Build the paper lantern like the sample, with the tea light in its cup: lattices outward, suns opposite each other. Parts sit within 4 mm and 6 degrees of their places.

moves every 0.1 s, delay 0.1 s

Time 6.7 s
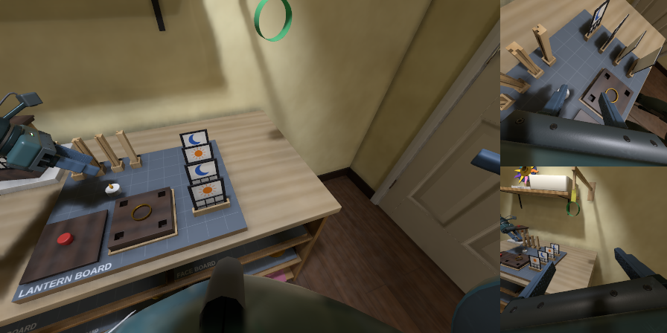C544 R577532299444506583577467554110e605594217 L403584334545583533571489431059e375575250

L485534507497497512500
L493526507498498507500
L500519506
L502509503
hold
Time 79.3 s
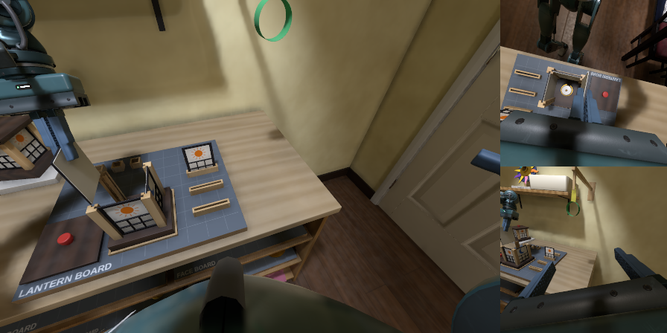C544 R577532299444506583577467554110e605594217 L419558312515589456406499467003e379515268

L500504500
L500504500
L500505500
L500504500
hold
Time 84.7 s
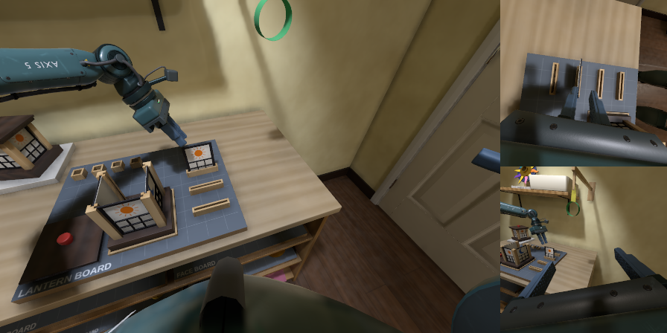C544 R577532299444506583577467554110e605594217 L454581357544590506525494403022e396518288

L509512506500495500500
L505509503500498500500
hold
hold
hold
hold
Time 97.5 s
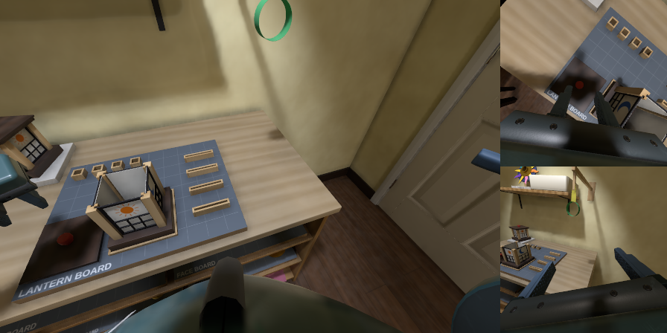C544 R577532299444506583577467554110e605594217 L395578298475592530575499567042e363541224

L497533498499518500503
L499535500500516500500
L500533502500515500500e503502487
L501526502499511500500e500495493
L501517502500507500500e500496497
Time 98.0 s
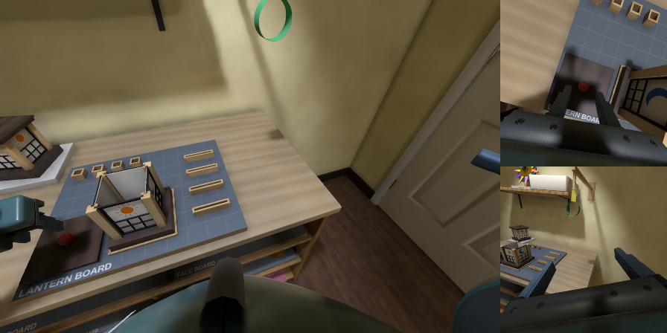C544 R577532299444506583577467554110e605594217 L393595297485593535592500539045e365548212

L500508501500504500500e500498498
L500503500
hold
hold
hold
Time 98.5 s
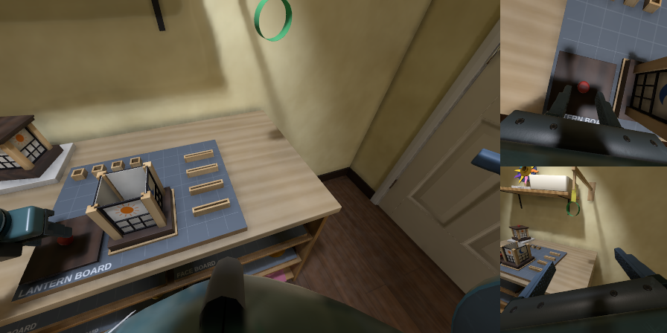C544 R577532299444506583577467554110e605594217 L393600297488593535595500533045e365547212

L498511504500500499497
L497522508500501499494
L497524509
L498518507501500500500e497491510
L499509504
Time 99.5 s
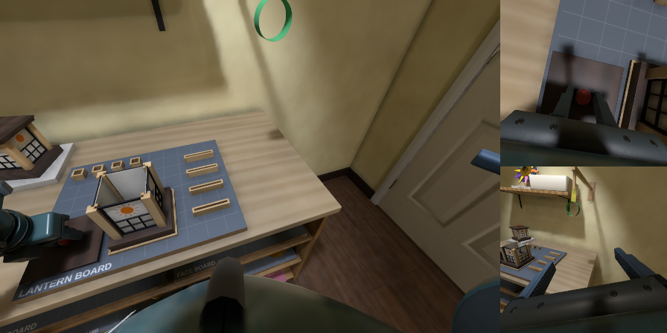C544 R577532299444506583577467554110e605594217 L392610301489593536595499532032e364543216

hold
hold
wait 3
L500485500
L500469500
L500461499
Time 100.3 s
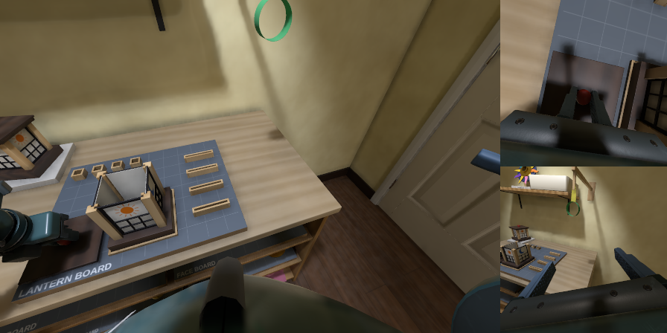C544 R577532299444506583577467554110e605594216 L392608301489593536595499532025e364544216

L500460499
L500459500
L501458500
L504459502
L509461505
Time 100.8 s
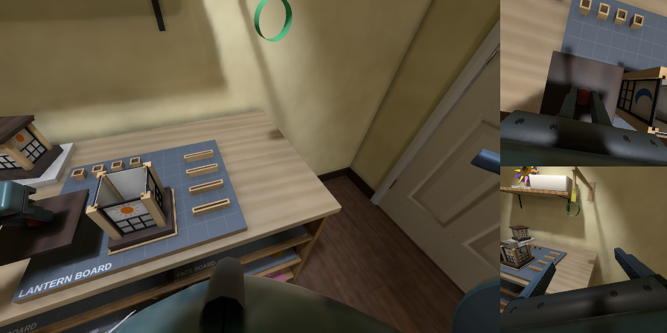C544 R577532299444506583577467554110e605594217 L392586301489593536595499532025e364543215

L520464510
L531468514
L537477518500500501500
L537487518e504473543
L524501511
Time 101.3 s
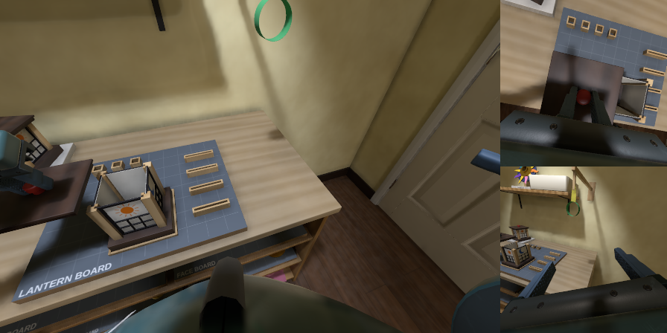C544 R577532299444506583577467554110e605594217 L405568307488593536595500532025e363534232

L511511505
L503511501
hold
hold
L500500500
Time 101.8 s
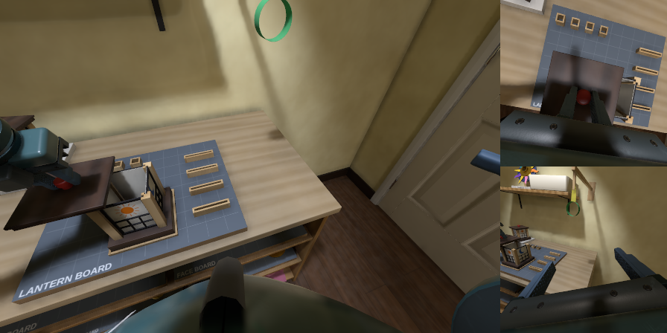C544 R577533299444506583577467554110e605594216 L412570310488593536595500532025e364530239

hold
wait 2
L512500506
L525501512
L533501515
L533501515e515482537
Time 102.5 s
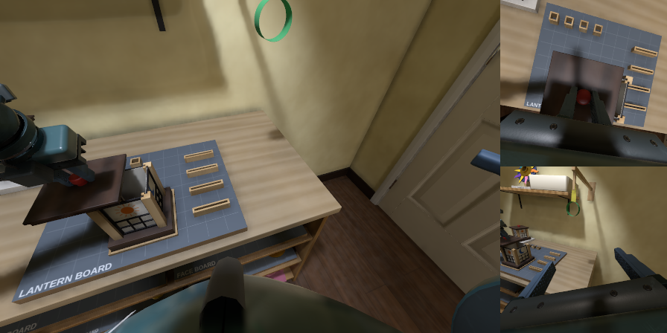C544 R577532299444506583577467554110e605594216 L418571313488593536595500532025e366528245

L528502513e514486531
L521504509e511491522
L511508505e506497512
L503511502
L500510500
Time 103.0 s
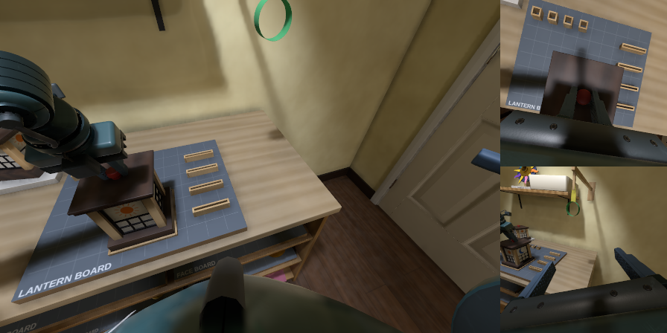C544 R577532299444506583577467554110e605594217 L429573318488593536595500533025e372521259

L500508500
L500506500
L500506500
hold
L500502499
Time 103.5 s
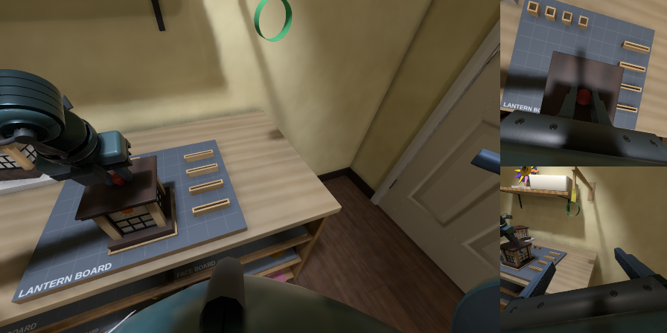C544 R577532299444506583577467554110e605594217 L430577318488592536595500532025e372523260

hold
hold
L500500500
hold
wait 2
L500500500500500500513
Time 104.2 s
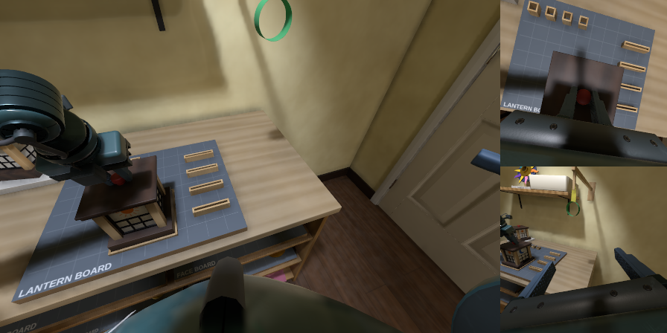C544 R577532299444506583577467554110e605594217 L430577318488592536595500532025e372523260

hold
hold
hold
L500496499
L502486495
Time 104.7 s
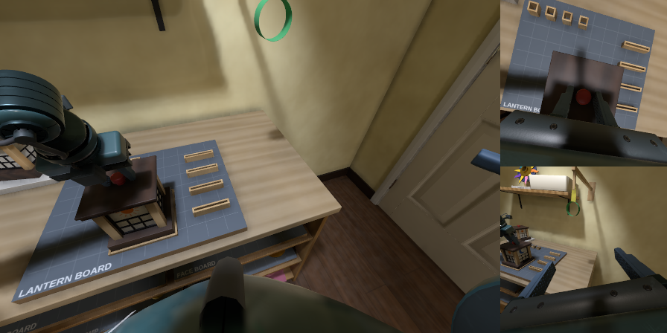C544 R577532299444506583577467554110e605594217 L430577318488592536595500532038e372523260

L503474491499501500505
L503465489
L502461491500500500505
L502463493
L502470495
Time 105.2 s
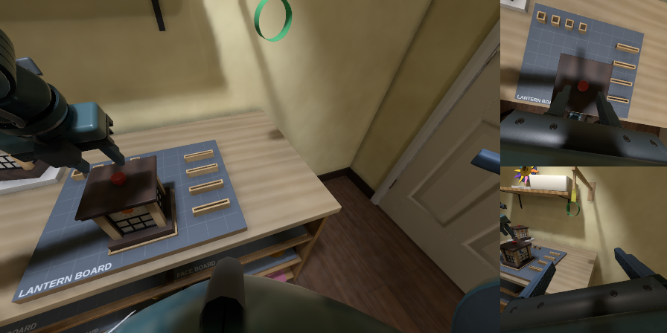C544 R577532299444506583577467554110e605594217 L431561314488593536595500532048e372519258

L501479497e503489498
L500487499
L500494500
L500499500500500500503
hold
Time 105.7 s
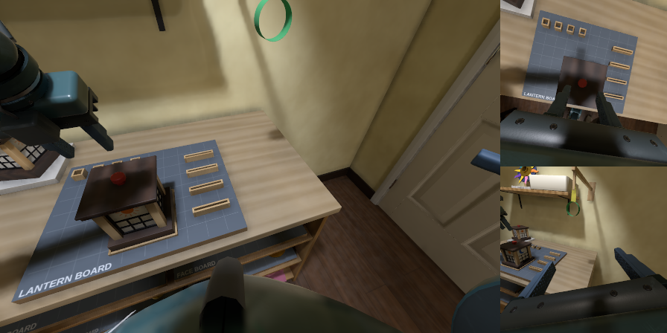C544 R577532299444506583577467554110e605594217 L431552313488593536595500532048e373514257

hold
hold
hold
hold
hold
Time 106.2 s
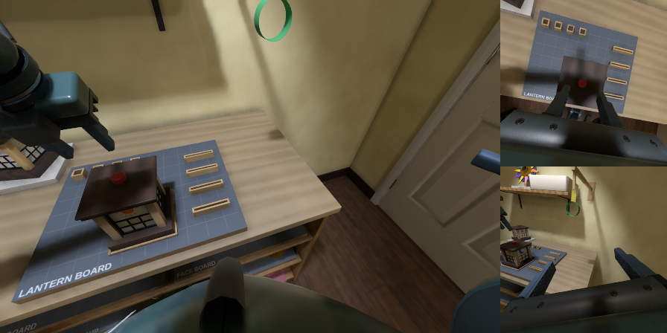C544 R577532299444506583577467554110e605594217 L431552313488593536595500532051e373514257

hold
hold
hold
hold
hold
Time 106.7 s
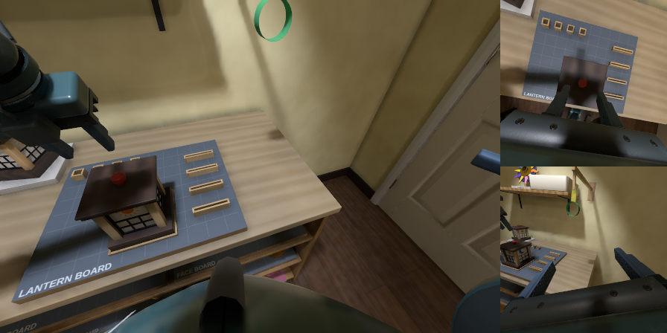C544 R577532299444506583577467554110e605594217 L431552313488593536595500532051e373514257

done
